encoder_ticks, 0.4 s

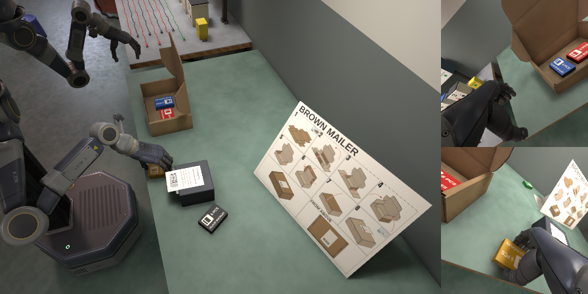R joints 78 56 -101 119 27 -73 50, 440 -253 19, 0 0 -100, 99 -12 0, 52, tips 16 14 124, 21 81 125, 4 82 125, -13 80 122, -28 80 109. L joints 41 32 -26 127 24 -115 4, 418 265 142, 0 0 -100, -100 0 0, 73, tips 15 -3 124, 21 -91 125, 4 -91 125, -13 -91 121, -27 -92 108. Torso joints 500. Base. Camera 483 -892 838, 19 61 -77, 95 -30 0
2940,2687,903,3398,2359,1218,2621,52,16,14,124,21,81,125,4,82,125,-13,80,122,-28,80,109,2511,2406,1752,3489,2321,735,2098,73,15,-3,124,21,-91,125,4,-91,125,-13,-91,121,-27,-92,108,500,0,0,2048

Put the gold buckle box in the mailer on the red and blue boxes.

2842,2748,1034,3435,2452,1100,2651,35,16,27,123,21,72,125,4,77,125,-13,78,122,-28,77,109,2512,2405,1752,3489,2320,737,2097,73,15,-3,124,21,-91,125,4,-90,125,-12,-91,121,-27,-92,108,501,0,0,2048
